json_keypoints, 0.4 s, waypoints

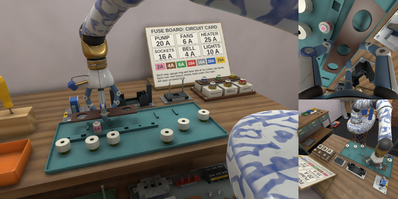R 509 399 56, -1 0 -100, 100 0 -1, 67, tips 0 -47 147, 33 20 146, -33 20 146. Base. Camera -110 384 371, 88 -21 -43, -24 -97 -4
{"arm": {"points": [510.9, 398.9, 175.6, 466.1, 399.5, 56.2, 552.7, 399.3, 55.1], "thumb": [0.0, -47.2, 146.6], "index": [32.7, 20.1, 146.1], "middle": [-33.0, 19.6, 145.9]}, "base": [0.0, 0.0, 0.000]}

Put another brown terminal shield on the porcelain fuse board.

{"arm": {"points": [521.6, 334.8, 235.0, 484.2, 335.3, 115.5, 555.8, 335.1, 114.5], "thumb": [0.0, -34.1, 144.6], "index": [29.5, 11.2, 144.8], "middle": [-30.5, 11.7, 144.8]}, "base": [0.1, -0.1, 0.000]}
